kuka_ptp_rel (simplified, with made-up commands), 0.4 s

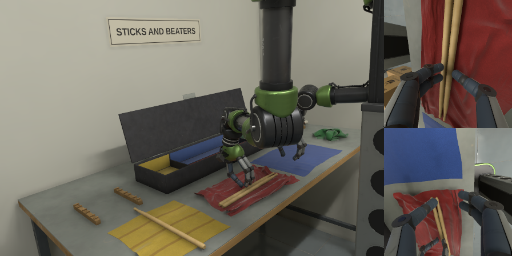R joints -13 -38 125 -12 -48 -161, 287 -194 891, 0 0 -100, -100 3 0, 39, tips 0 -29 145, 12 28 147, -12 28 147. L joints -35 -3 92 -10 -76 -143, 347 18 834, -41 0 -91, 91 1 -41, 15, tips 0 16 145, 12 -16 146, -12 -16 146. Torso joints 750. Base. Camera -289 822 1295, 72 -65 -24, -68 -73 -8

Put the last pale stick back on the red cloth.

R: GRIP(39.8)
L: PTP_REL {A1 1.81, A2 -7.40, A3 10.68, A4 -8.39, A5 1.86, A6 5.71}
L: GRIP(18.5)
L: SET_thumb({thumb_x 0.0, thumb_y 1.5, thumb_z 1.0})
